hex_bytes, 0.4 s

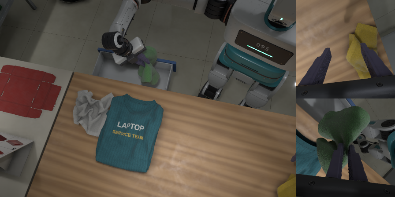R -117 987 526, 35 93 13, 86 -38 35, 12. L 521 1098 85, 2 99 -14, 82 -9 -56, 68. Base. Camera 2072, -10 94 33, 99 10 0

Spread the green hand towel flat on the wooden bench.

52C8377AB8BD8B8599F19800800800800800800775800800800
